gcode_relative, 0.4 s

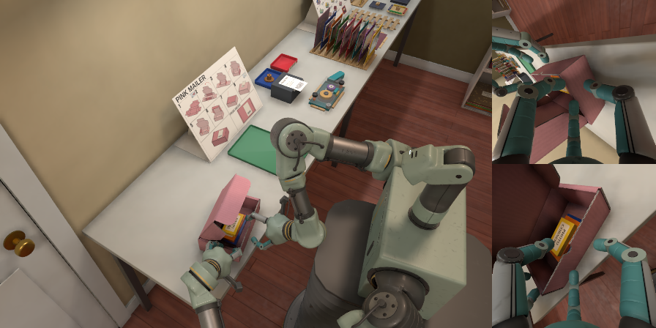R 431 -36 70, 75 -21 -62, -64 -2 -77, 68, tips 0 -43 146, 36 21 146, -36 21 147. L 484 88 71, 3 -72 -69, -9 69 -72, 36, tips 0 26 147, 23 -11 146, -23 -14 147. Base. Camera 228 570 1105, 24 -62 -75, -93 -36 0

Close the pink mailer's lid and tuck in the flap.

T1 G91 G1 X-11.0 Y-1.1 Z31.1 A1.7 B8.5 C1.8 S68.8
T2 G91 G1 X2.1 Y1.0 Z8.6 A0.1 B-1.4 C-0.8 S35.1
T2 M100 (index) 0.0 -2.2 0.1
